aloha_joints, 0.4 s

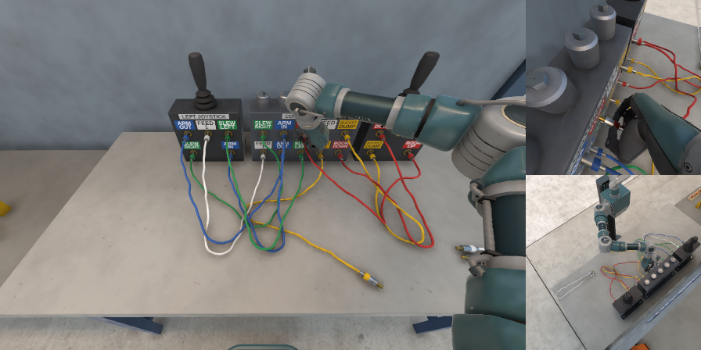R joints 100 33 -103 88 -107 86 -22, 653 -129 112, 40 34 -85, 0 -93 -37, 1, tips 18 36 106, 18 59 108, 6 45 63, -10 42 56, -22 42 51. Torso joints 659. Base. Head 0 47. Camera 133 -3 520, 68 0 -73, 0 -100 0
[1.744, 0.584, -1.789, 1.537, -1.872, 1.501, -0.392, 0.01, 0.018, 0.036, 0.106, 0.018, 0.059, 0.108, 0.006, 0.045, 0.063, -0.010, 0.042, 0.056, -0.022, 0.042, 0.051, 0.659, 0.000, 0.000, 0.000, 0.000, 0.821]

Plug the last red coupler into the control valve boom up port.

[1.748, 0.574, -1.783, 1.507, -1.863, 1.501, -0.424, 0.00, 0.021, 0.061, 0.087, 0.025, 0.032, 0.086, 0.006, 0.045, 0.063, -0.010, 0.042, 0.057, -0.021, 0.041, 0.051, 0.659, 0.000, 0.000, 0.000, -0.001, 0.821]
